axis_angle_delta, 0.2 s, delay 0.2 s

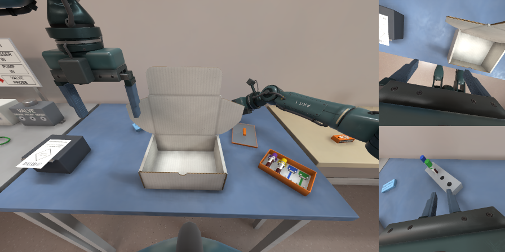R 694 -181 915, 56 57 -60, 55 -80 -25, 24. L 377 178 1094, 0 0 -100, 0 -100 0, 110. Base. Head 0 37. Camera 116 0 1251, 80 0 -60, 0 -100 0

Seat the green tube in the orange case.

right position: 6.0 6.1 -0.8; rotation: -0.09 -0.95 0.30 20.6
left position: 0.0 0.0 0.0
base: 0.0 0.0 0.0
